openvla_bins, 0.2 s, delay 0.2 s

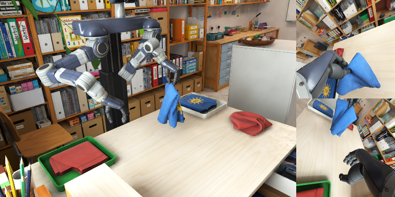R -146 100 1073, 5 92 38, 97 -13 20, 41, tips 15 19 125, 21 75 126, 4 74 125, -13 75 122, -28 77 109. L 131 -78 1235, 6 92 38, -93 -8 35, 0, tips 16 -40 125, 21 -53 126, 2 -48 126, -12 -47 122, -28 -49 109. Base. Camera 717, -5 -92 -38

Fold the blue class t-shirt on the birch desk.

128 128 128 128 128 128 108 128 128 128 128 128 128 128 128 128 128 128 128 128 128 128 144 124 131 125 144 126 0 128 128 128 128 128 128 128 128 128 128 128 128 128 128 128 128 128 128
